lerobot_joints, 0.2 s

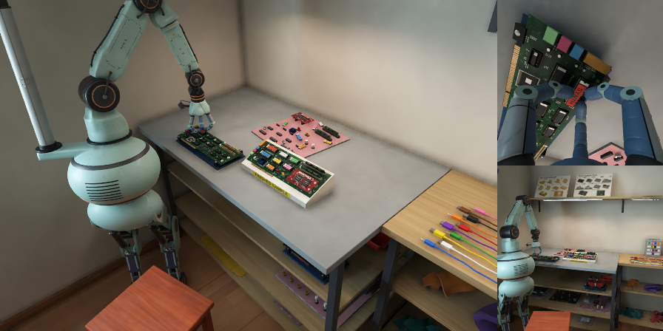R joints 57 32 127 21 18 -24, 180 -326 34, 0 1 -100, 59 -81 -1, 17, tips 0 -19 133, 13 9 132, -13 9 132. Torso joints 281. Base. Camera -1295 -479 805, 83 -2 -55, -7 -100 -6
{"j1.pos": 57.5, "j2.pos": 32.3, "j3.pos": 127.2, "j4.pos": 21.2, "j5.pos": 18.0, "j6.pos": -23.7, "grip.pos": 12, "thumb_x.pos": 0.0, "thumb_y.pos": -18.6, "thumb_z.pos": 132.7, "index_x.pos": 13.0, "index_y.pos": 8.8, "index_z.pos": 132.4, "middle_x.pos": -13.2, "middle_y.pos": 8.9, "middle_z.pos": 132.2, "t1.pos": 280.9, "forward.pos": 0.0, "left.pos": 0.0, "turn_left.pos": 0.0}

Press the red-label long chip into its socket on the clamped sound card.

{"j1.pos": 57.4, "j2.pos": 32.9, "j3.pos": 127.1, "j4.pos": 21.8, "j5.pos": 17.6, "j6.pos": -24.2, "grip.pos": 2, "thumb_x.pos": 0.0, "thumb_y.pos": -10.6, "thumb_z.pos": 128.7, "index_x.pos": 5.0, "index_y.pos": 2.8, "index_z.pos": 126.4, "middle_x.pos": -5.2, "middle_y.pos": 2.9, "middle_z.pos": 126.2, "t1.pos": 280.8, "forward.pos": 0.0, "left.pos": 0.1, "turn_left.pos": 0.0}
